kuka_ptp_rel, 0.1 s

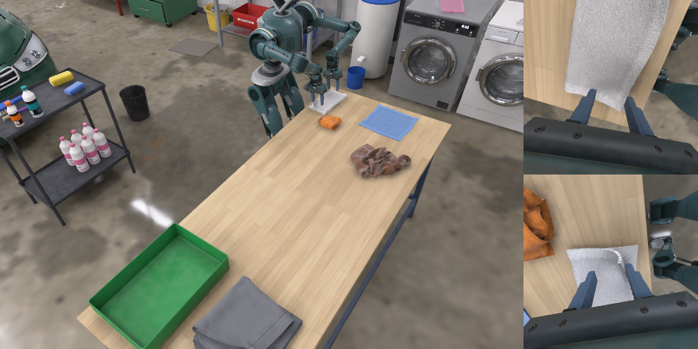R joints 96 20 -126 122 -113 60 18, 333 -71 40, 14 0 -99, -99 0 -14, 48. L joints 68 39 -97 126 56 -83 1, 333 111 45, 14 -1 -99, -99 -2 -14, 49. Torso joints 413. Base. Camera 1280 -1814 1350, -45 56 -69, 80 60 -4

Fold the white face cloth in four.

R: PTP_REL {A1 -0.10, A2 -0.05, A3 0.01, A4 0.53, A5 -0.37, A6 0.25, A7 0.65}
L: PTP_REL {A1 0.18, A2 -0.02, A3 0.25, A4 -0.23, A5 0.87, A6 -0.04, A7 -0.37}
